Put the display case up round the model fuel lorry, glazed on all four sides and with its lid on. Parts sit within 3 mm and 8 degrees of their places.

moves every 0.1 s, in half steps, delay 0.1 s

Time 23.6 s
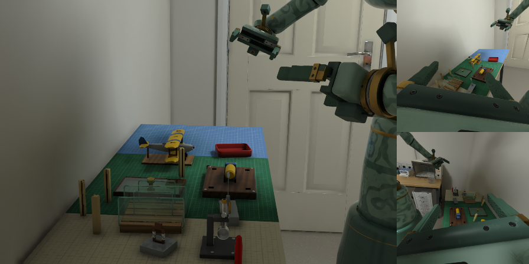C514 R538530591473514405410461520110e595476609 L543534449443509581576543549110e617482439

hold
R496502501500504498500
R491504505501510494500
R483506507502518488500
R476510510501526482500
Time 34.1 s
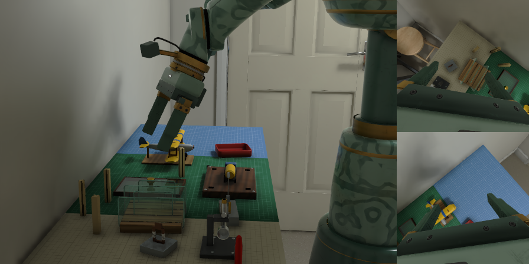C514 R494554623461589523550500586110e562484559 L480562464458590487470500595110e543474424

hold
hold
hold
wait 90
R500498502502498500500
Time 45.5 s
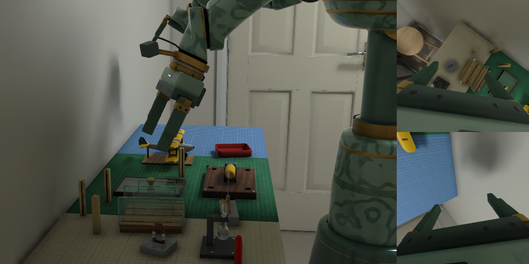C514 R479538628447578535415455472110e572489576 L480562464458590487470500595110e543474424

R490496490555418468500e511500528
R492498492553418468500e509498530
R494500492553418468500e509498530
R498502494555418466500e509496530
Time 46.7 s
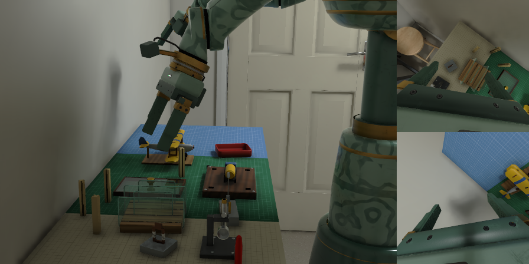C514 R479542623447581527558557442110e578486593 L480562464458590487470500595110e543474424

R520518497545428471500e509492524
R520518497541430473500e509492522
R520518497537432473500e507492522
R520518499535434473500e507494520
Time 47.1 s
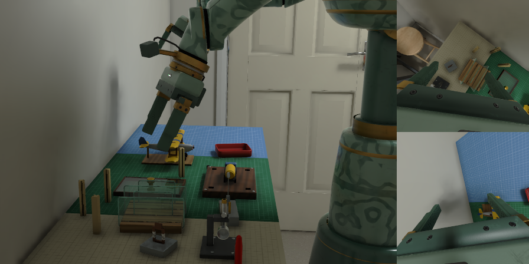C514 R483546622450583525586551500110e580485598 L480562464458590487470500595110e543474424

R522516499533438475500e507494518
R522516499531442477500e507492518
R522516499527448479500e508492516
R520516503525452481500e508494514
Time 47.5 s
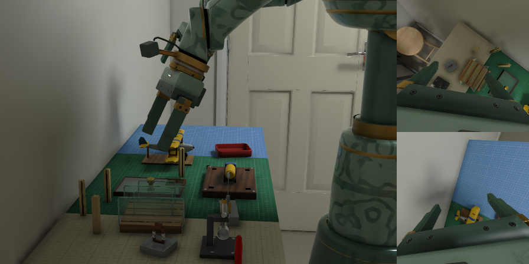C514 R488549622455586523582530548110e582483602 L480562464458590487470500595110e543474424

R520514503523456483500e508494514
R518512501518460485500e506494512
R516510500516466486500e506496510
R514508502512472488500e504496508
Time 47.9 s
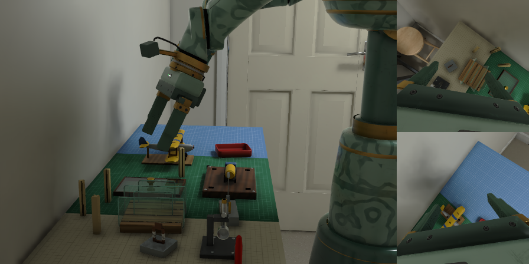C514 R492552622459588523565511575110e583482605 L480562464458590487470500595110e543474424

R512506502510476490500e504496508
R508504500508482492500e502496506
R506504500506488496500e502498504
R504500500502492498500
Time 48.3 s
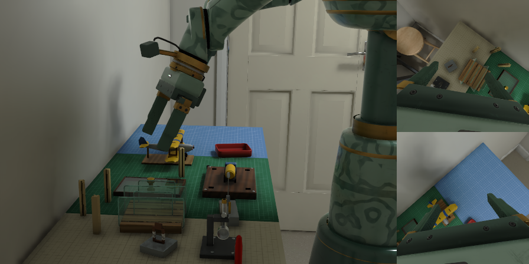C514 R494554622460589523552501586110e584481607 L480562464458590487470500595110e543474424

hold
hold
R500500500
hold
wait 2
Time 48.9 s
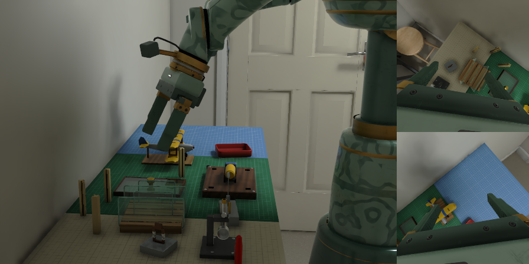C514 R494554623461589522550501587110e584481608 L480562464458590487470500595110e543474424

hold
Re502508498 Le500504496
L500498500
Re504512504 Le498508492
Re504512506 Le498510490
Re506516506 Le500514488
